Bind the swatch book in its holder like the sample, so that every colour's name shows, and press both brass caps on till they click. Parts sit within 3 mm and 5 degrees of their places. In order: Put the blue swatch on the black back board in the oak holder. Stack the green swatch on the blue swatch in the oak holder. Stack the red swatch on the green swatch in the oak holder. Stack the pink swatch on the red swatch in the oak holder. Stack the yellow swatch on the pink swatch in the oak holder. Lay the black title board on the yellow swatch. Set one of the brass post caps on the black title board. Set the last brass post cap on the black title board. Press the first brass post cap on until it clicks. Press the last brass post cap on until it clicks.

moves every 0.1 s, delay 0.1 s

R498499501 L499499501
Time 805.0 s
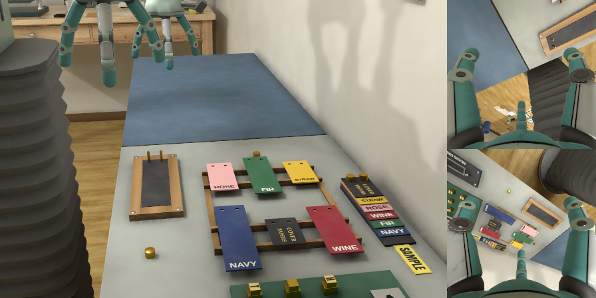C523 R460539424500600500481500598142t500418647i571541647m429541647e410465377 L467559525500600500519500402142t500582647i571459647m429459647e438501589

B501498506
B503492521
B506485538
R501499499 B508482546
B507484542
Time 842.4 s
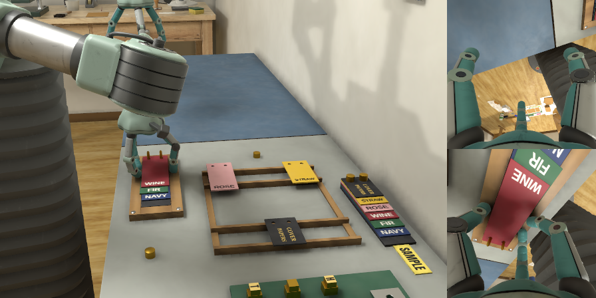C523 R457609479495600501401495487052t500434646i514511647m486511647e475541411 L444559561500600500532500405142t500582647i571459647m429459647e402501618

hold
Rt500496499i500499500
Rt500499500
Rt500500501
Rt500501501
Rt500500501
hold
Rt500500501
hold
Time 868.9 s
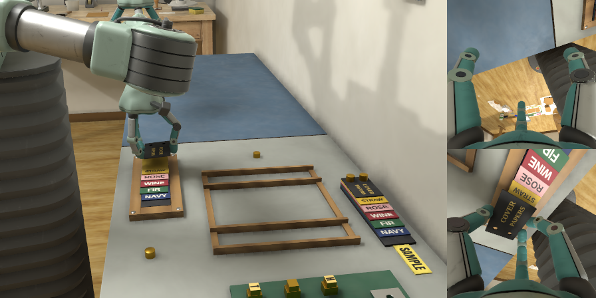C523 R457601487500600500401500485044t500442646i512510648m486509647e478537420 L444559561500600500532500405142t500582647i571459647m429459647e402501618

hold
hold
hold
hold
R500501498500499504500
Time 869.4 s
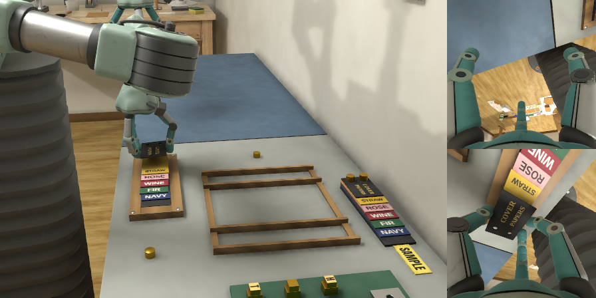C523 R456602488500600500401499485044t500442646i512510648m486509647e478538422 L444559561500600500532500405142t500582647i571459647m429459647e402501618

R501504497500498507500
R501506497500498506500
R500506498
R499506499
R499506500500501500500
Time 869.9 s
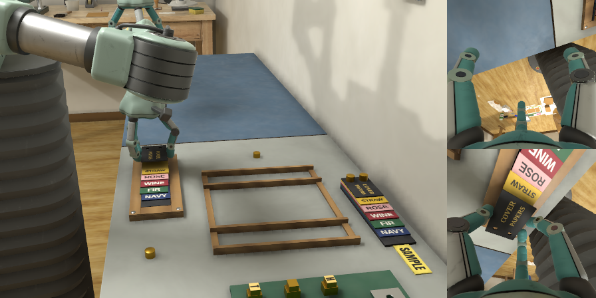C523 R456604487493600499402493483044t500442646i512510648m486509647e477540420 L444559561500600500532500405142t500582647i571459647m429459647e402501618

R499507500500502500500
R498507500500504500500
hold
hold
hold
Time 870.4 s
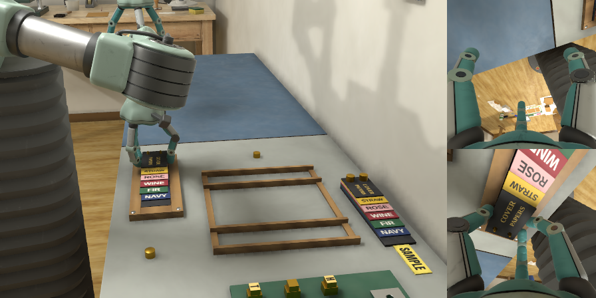C523 R456607488493600500401493486044t500442646i512510648m486509647e477542420 L444559561500600500532500405142t500582647i571459647m429459647e402501618

Rt500493499i502501500m498501500
hold
Rt500493499
Rt500494499i502501500m498501500
Rt500499501i502500500m499500500
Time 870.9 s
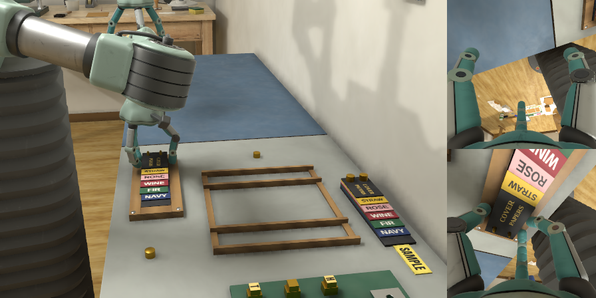C523 R456607487493600500401493486051t500436645i514510648m485510647e477542420 L444559561500600500532500405142t500582647i571459647m429459647e402501618

Ri502500500
Rm500499500
Rt500500501i502499500
Rm500499500
Rt500498500i501500499
Rt500498500i500500499
Rt500498500
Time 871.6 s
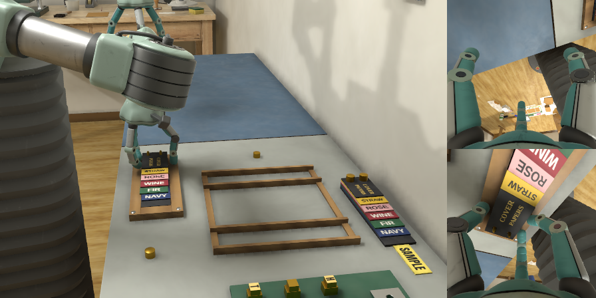C523 R456607487493600500401493486054t500433647i517510647m484510647e477542420 L444559561500600500532500405142t500582647i571459647m429459647e402501618

Rt500498500
Rt500498500
R499492500500500498500
R499486500500499496500
R499482500501498494500
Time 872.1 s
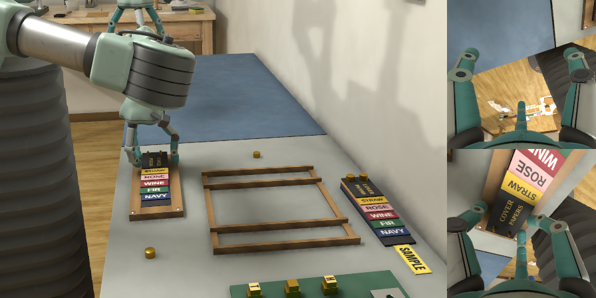C523 R456605487495600500401495486056t500430647i517510647m484510647e477541420 L444559561500600500532500405142t500582647i571459647m429459647e402501618

R499483499501498494500e504484503
R498489499
R499494499
hold
hold
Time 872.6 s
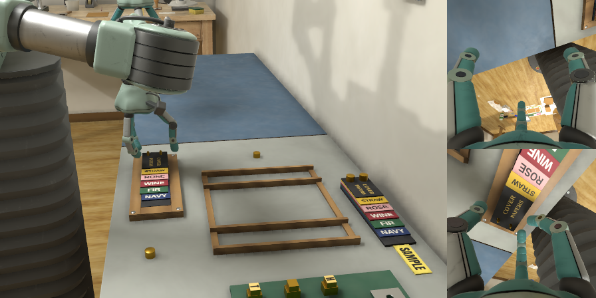C523 R456601487500600500401500484056t500430647i517510647m484510647e478537421 L444559561500600500532500405142t500582647i571459647m429459647e402501618

hold
R510497504t500513500i503502500m496502500
R523496508t500521500
R539496514t500520500
R548498517t500514500
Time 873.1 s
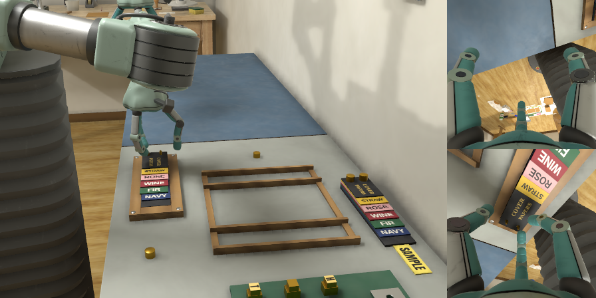C523 R463600490500600500401500484048t500448647i519511647m481511647e479535422 L444559561500600500532500405142t500582647i571459647m429459647e402501618

R555499519t500512500i501500500
R557499519t500512500
R557499519t500512500
R557498519t500513500
R557498519500500499500t500513500
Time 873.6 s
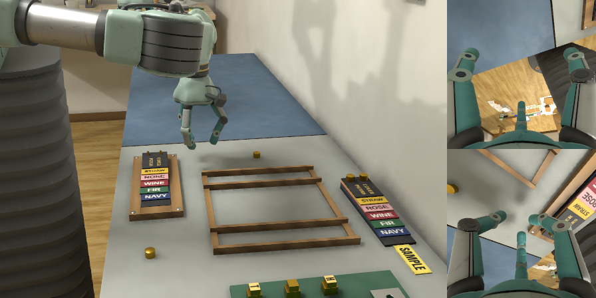C523 R487600499499600500401499484038t500464647i520511647m480512647e480532428 L444559561500600500532500405142t500582647i571459647m429459647e402501618

R557499518t500502499i497498499m503498499
R555504518t500509496i487493494m513492494
R552509517t500502499i498499499m502499499
R541514514t500510498i492496496m508496496
R529516509t500513496i489493493m512494493
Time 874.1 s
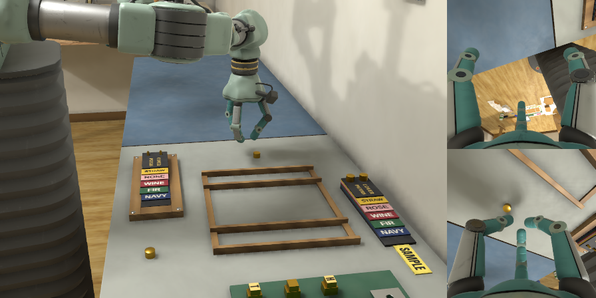C523 R515603509499600500401499484021t500477645i514508644m486508644e480532448 L444559561500600500532500405142t500582647i571459647m429459647e402501618

R515512504500501499500t500498501i506503502m495503502
Rt500496503i510506505m490506505
hold
hold
hold
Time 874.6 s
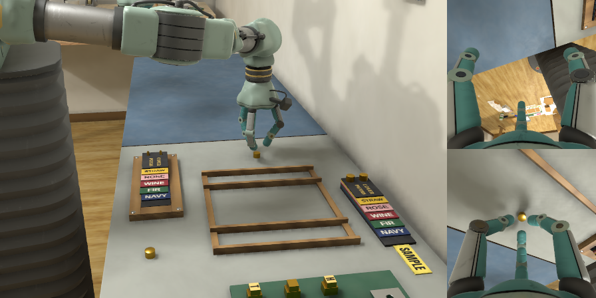C523 R519607510500600500401500485028t500477647i519511647m481511647e480534453 L444559561500600500532500405142t500582647i571459647m429459647e402501618

Rm499500500
hold
hold
R498498498
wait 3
R499506498
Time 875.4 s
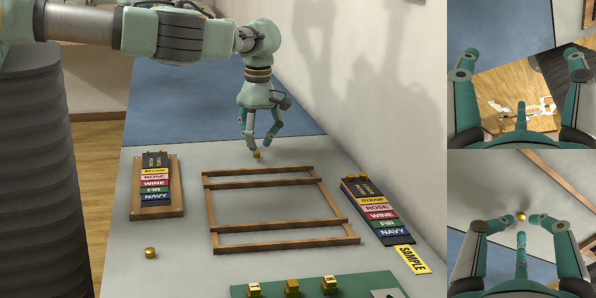C523 R519607510500600500401500485030t500477647i520511647m480511647e480534452 L444559561500600500532500405142t500582647i571459647m429459647e402501618

R499513496
R499516496
R499514497500499500500
R499508498
R498503499
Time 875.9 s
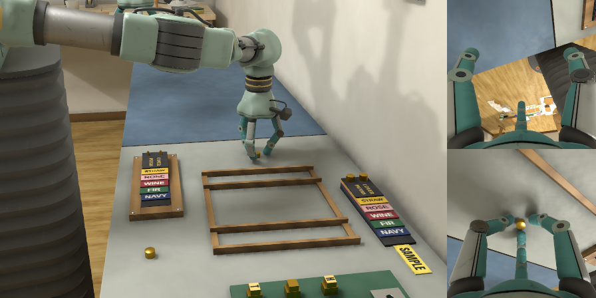C523 R519613509500600500401500484030t500477647i520511647m480511647e479538453 L444559561500600500532500405142t500582647i571459647m429459647e402501618

hold
hold
Rt500506500i495497500m505497500
hold
Rt500506500
Rt500506500i495497500m505497500
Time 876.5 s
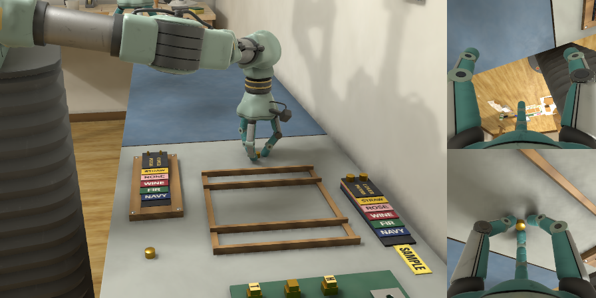C523 R519613509500600500401500484021t500482647i516509647m484509647e479538453 L444559561500600500532500405142t500582647i571459647m429459647e402501618

Rt500506500i495497500m505497500
Rt500506500i495497500m505497500
Rt500500499i494497499m500500499
Rt500505497i494497496m506496496
Rt500509495i489494493m511493493
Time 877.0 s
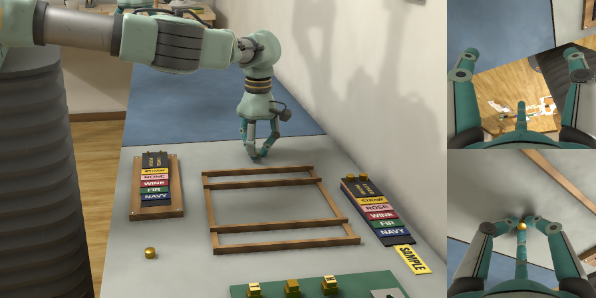C523 R519613509500600500401500484013t500486647i512507647m486508647e479538453 L444559561500600500532500405142t500582647i571459647m429459647e402501618

Rt500513494i487492491m516491491
R499492499t500509496i491495495m512494494
R498481499
R493468497m511493495
R482462495
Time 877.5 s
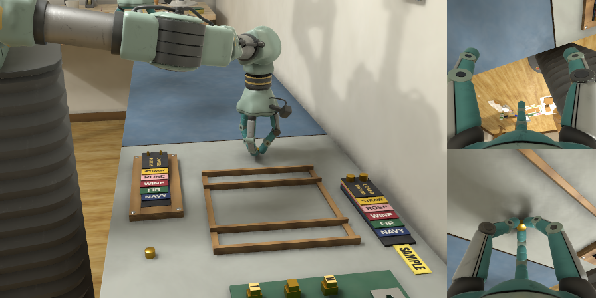C523 R519609509500600500401500484011t500487646i511506646m487508646e479536452 L444559561500600500532500405142t500582647i571459647m429459647e402501618

R467467491
R453480488
R444492485t500509496i490494495m513492493
R441498485t500510495i488493494m514491492
R440500485t500511495i487493493m515491491
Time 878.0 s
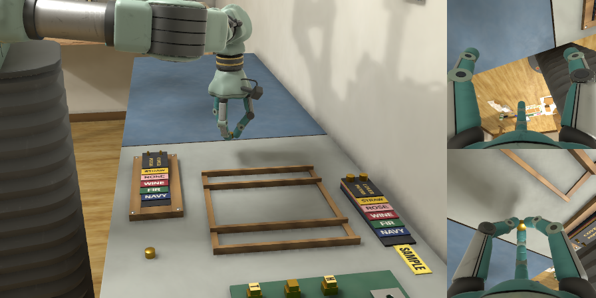C523 R501599504501600500401501484011t500487647i511506646m487508647e481529438 L444559561500600500532500405142t500582647i571459647m429459647e402501618

R440500485
R441499485
R442499486e497511487
R447499487
R457499489
